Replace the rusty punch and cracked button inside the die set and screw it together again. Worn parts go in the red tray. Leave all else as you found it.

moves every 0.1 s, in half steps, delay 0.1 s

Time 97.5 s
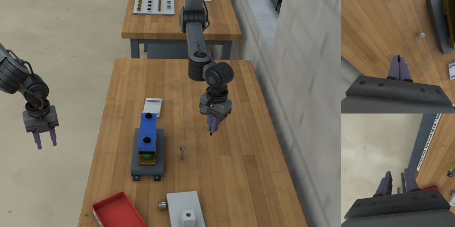C538 R401707474500600500593500537036e344613515 L538707496500600500427500568005e518644580

L507502500499504498500
L501500497
hold
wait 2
B500500503
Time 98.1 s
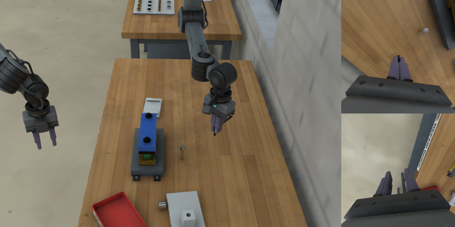C538 R401707474500600500593500537036e344613515 L539707496500600500428500570005e518644580

B500500512
B500500524
B500500536
B500500547
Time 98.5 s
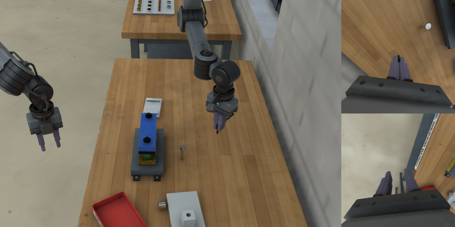C538 R408707471500600500590500544036e349613508 L544707502500600500424500565005e518644584

B500500557
B500500565
B499500570
B499499574
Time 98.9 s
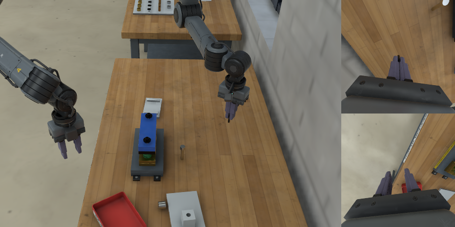C538 R429707463500600500580500560036e364613488 L557707520500600500413500549005e514644596

B500499575
B500500574
B500500571
B500500565
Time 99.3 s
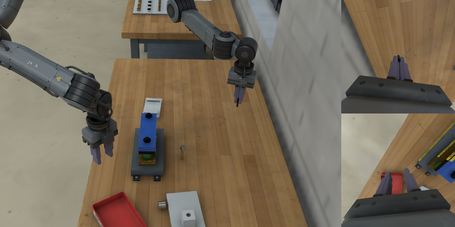C538 R455707460500600500564500577036e385613470 L566707545500600500404500527005e508644608

B500500557
B500500548
B500500538
B500500527
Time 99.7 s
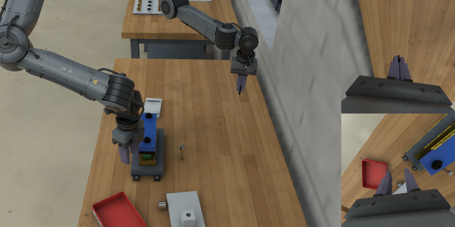C538 R471707461500600500553500585036e399613461 L569707560500600500401500514005e503644615

B500500514
hold
hold
hold
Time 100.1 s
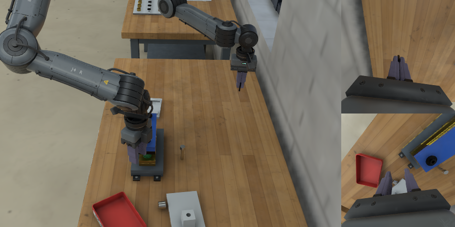C538 R475707462500600500549500587036e405613459 L570707565500600500401500510005e501644617

hold
R501480508500486500500
R502462520500468500539
R507464537500440500500
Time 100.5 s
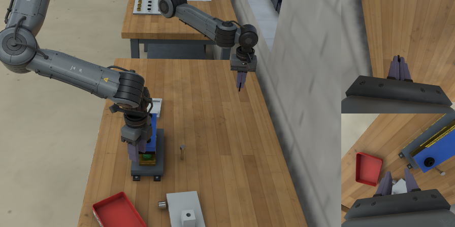C538 R475704463500600500543500590036e405612458 L570707565500600500401500510005e501644617

R509476553500416500500e522482482
R511488561500406502500e528486482
R511496559500406502500e531496491
R511500561502406500500e535494489
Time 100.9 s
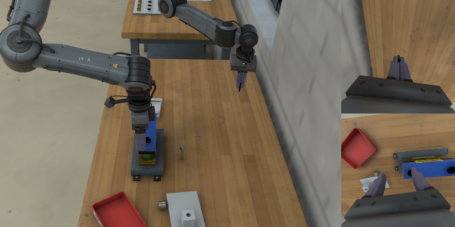C538 R477699476500600499472501596075e410609455 L570707564500600500401500510005e501644617

R511500559502404500500e535496491
R511500559500404500500e534504499
R511502561500404500500
R509504559500406500500
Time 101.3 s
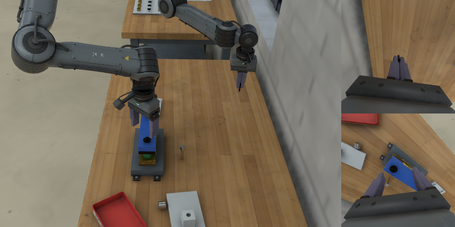C538 R479699490500600500414500552075e418610454 L570707565500600500401500510005e501644617

R509508553500412500500
R506514541500432500500
R505518529500456500500
R503512512500480500500
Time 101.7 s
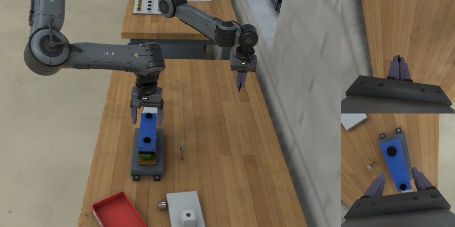C538 R481702499500600500400500502075e424612456 L570707565500600500401500510005e501644617

hold
R500500500500500500500
hold
R500502500
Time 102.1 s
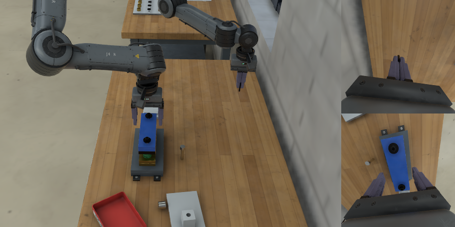C538 R481703499500600500400500499075e424613456 L570707565500600500401500510005e501644617

R500514498
R498528498
R498536500
R500536502
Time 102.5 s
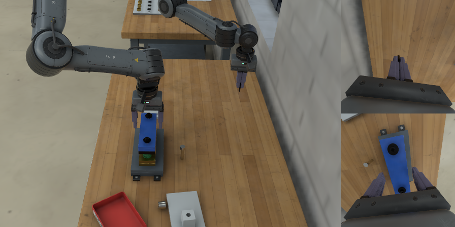C538 R481708499500600500400500500075e424614458 L570707565500600500401500510005e501644617

R500534500
R500528500
R500516500
hold
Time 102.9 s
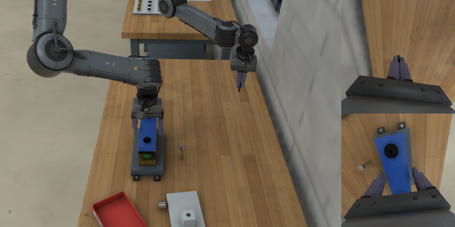C538 R481714499500600500400500500075e424616459 L570707565500600500401500510005e501644617

R500500500
R500500500500498500460
R500500500500498500460
R500500500500500500460
hold
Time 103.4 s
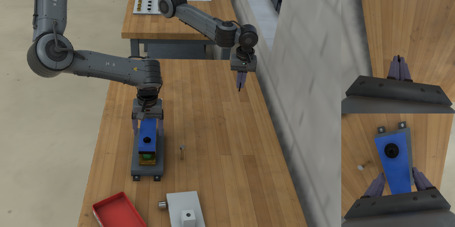C538 R481714499500600500400500499071e424616459 L570707565500600500401500510005e501644617

R500500500500500500460
R500500500500500500460
R500500500500500500490
R500500500500500500490
R500500500500500500490
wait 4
R500476500
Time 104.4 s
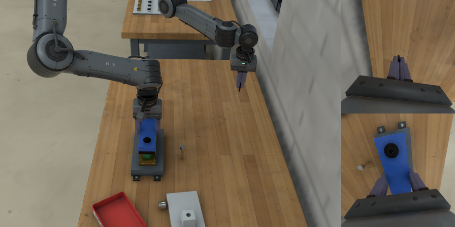C538 R481714499500600500400500499056e424616459 L570707565500600500401500510005e501644617

R500454502
R495448516
R487452537
R478470564
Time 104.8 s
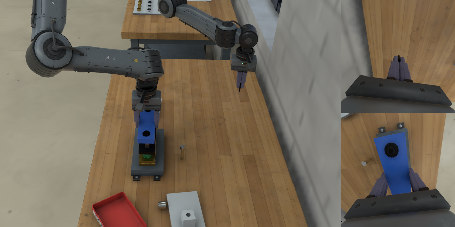C538 R479704503500600500400500499056e424615458 L570707565500600500401500510005e501644617

R471490582e525516516
R466502591e534516519
R468506589e530526529
R468510589e525536538
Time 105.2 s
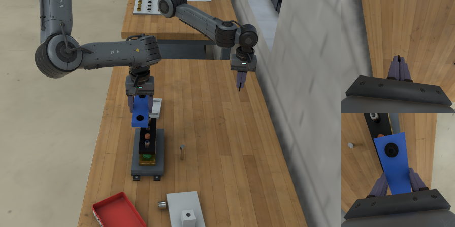C538 R472704522500600499400500499056e429619463 L570707564500600500401500510005e501644617

R466510591e537530539
R466508591e538530544
R466508589e542530550
R464510591502500502500e545530556
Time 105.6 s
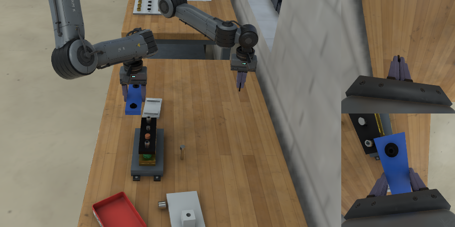C538 R465707542500600500400500499056e438627473 L570707565500600500401500510005e501644617

R468510589e532534565
R466508589e515538574
R466508589
R468514587
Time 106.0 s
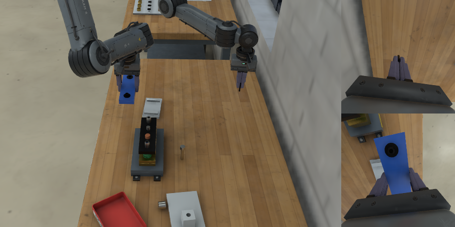C538 R458709560500600500400500499056e442633485 L570707565500600500401500510005e501644617

R471518582e490528569
R476520562e492518547
R482522543e503508528
R489524529
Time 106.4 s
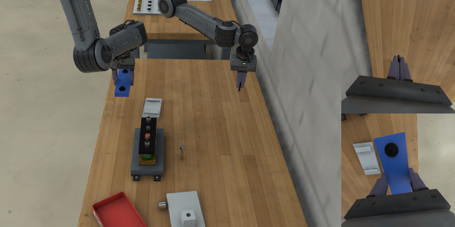C538 R452715577500600500400500499056e442639501 L570707565500600500401500510005e501644617

R490524525
R492528521
R495532516
R497534510
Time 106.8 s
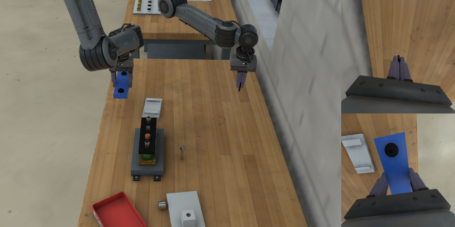C538 R450721581500600500400500499056e445639503 L570707565500600500401500510005e501644617

R497534506
R498536502
R500536500
R500536498
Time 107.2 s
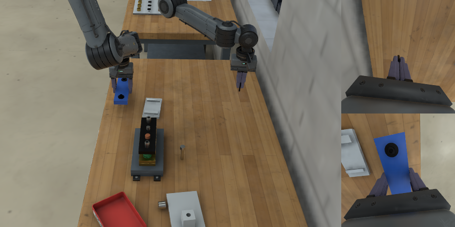C538 R450731582500600500400500499056e450638506 L570707565500600500401500510005e501644617

R500534500
R500532500
R500530500500500500519e491504509
R500518500e488504503
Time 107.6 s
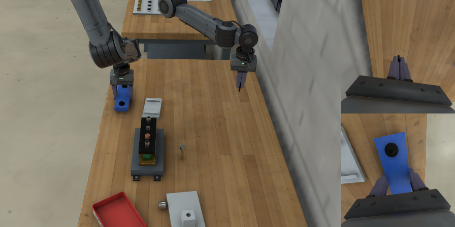C538 R450739582500600500400500499056e450638508 L570707565500600500401500510005e501644617

Re494502497
hold
hold
hold
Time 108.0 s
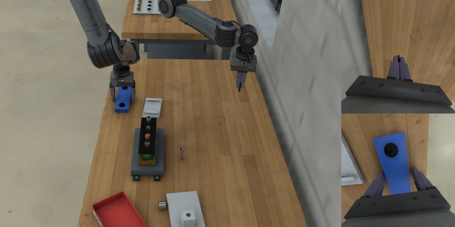C538 R450739582500600500400500499075e449638508 L570707565500600500401500510005e501644617

hold
hold
R500472500
R498444500
R500428498
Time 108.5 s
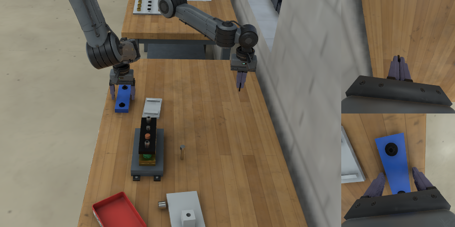C538 R450733582500600500400500499075e448638505 L570707565500600500401500510005e501644617

R503422492
R510424475
R516430453498500500461
R527444426e457496460
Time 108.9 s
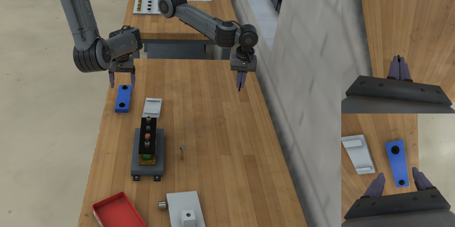C538 R452716577500600500400500499075e437640500 L570707565500600500401500510005e501644617

R537460405e477484440
R544476391e489474425
R540486389e494466415
R540488389e496458413
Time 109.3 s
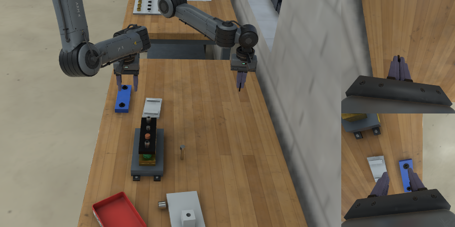C538 R460710555500600500400500499038e434634484 L570707565500600500401500510005e501644617

R540488389500500500500
R542490391
R540490391
R542488391
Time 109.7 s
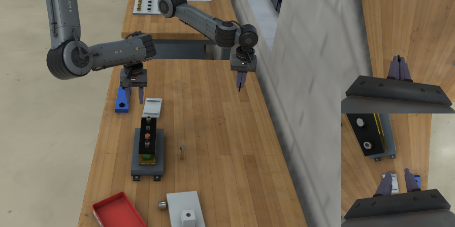C538 R469707530500600500400500499036e431623467 L570707565500600500401500510005e501644617

R542488391
R540488393
R537490399
R531492420
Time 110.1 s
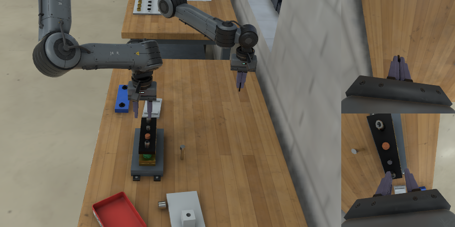C538 R477705509500600500400500499036e428615459 L570707565500600500401500510005e501644617

R521494446
R510498473
hold
R500500500
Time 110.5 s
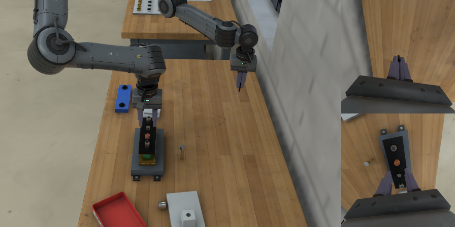C538 R481704499500600500400500499036e426610455 L570707565500600500401500510005e501644617

hold
R498502498
R499512486
R500522474
R500528474
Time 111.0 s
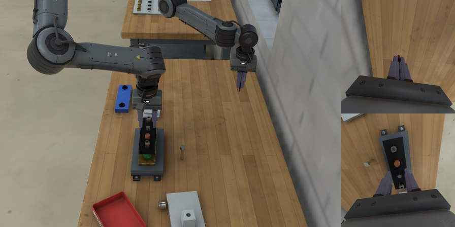C538 R481706497500600500400500499036e425610454 L570707565500600500401500510005e501644617

R500532482
R501532492
R500528498
R500516500e504502500
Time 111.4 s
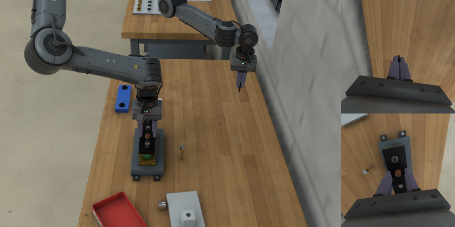C538 R481712494500600500400500499036e425611455 L570707565500600500401500510005e501644617

hold
R502500500
R500500500500500500464
hold
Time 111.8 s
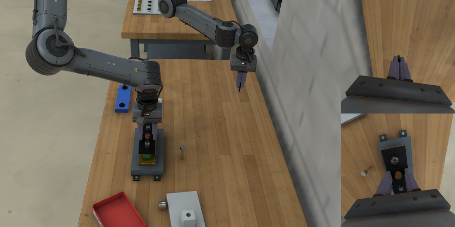C538 R481714494500600500400500499036e425611455 L570707565500600500401500510005e501644617

hold
hold
hold
hold
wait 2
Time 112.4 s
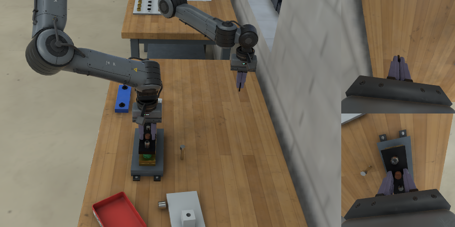C538 R481714494500600500400500499018e425611455 L570707565500600500401500510005e501644617

hold
hold
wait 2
R500474500
R500448500
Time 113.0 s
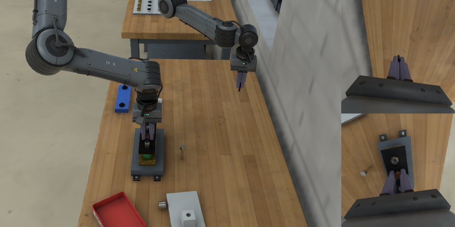C538 R481712494500600500400500499017e425611455 L570707565500600500401500510005e501644617

R500436500
R500432498
R499434486498498500500
R495442467494492497500
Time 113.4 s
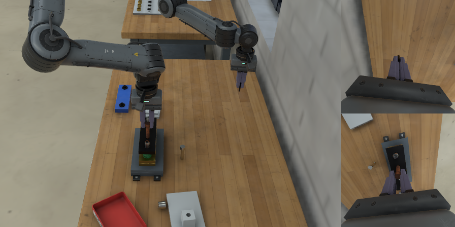C538 R481697492500600499400500498017e424605451 L570707565500600500401500510005e501644617

R490456435491486493500
R485470404485480491500
R480484384481476490500
R481494378479474490500e427450487
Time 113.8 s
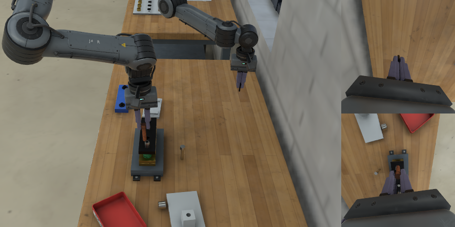C538 R478690477506599491401505486017e416598447 L570707564500600500401500510005e501644617

R481498376477474492500e430452492
R479498376477474492500e434454498
R481498374477476492500
R481500376476476494500
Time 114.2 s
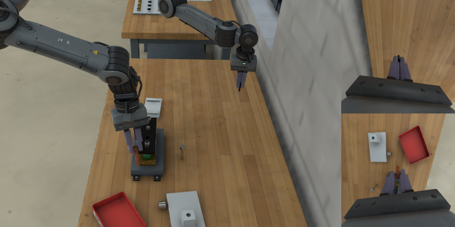C538 R473690445516595474407506464017e397586445 L570707565500600500401500510005e501644617

R481506382476476496500
R482514392478478496500
R485526416482484496500
R491538443486488497500
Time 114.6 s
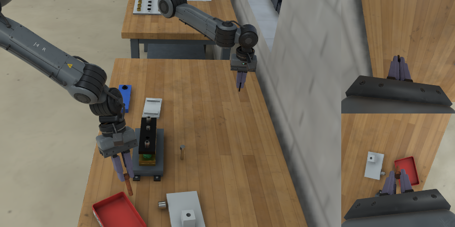C538 R470692424523590464413502450017e392583446 L570707564500600500401500510005e501644617

R497552466492492497500
R498560480494496499500
R501564492
R500566500
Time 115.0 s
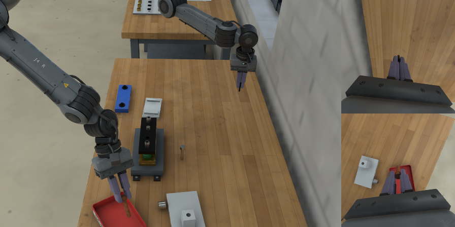C538 R469705416526588459416500446017e395590447 L570707565500600500401500510005e501644617

R500558502
R500546502
R500526502
hold
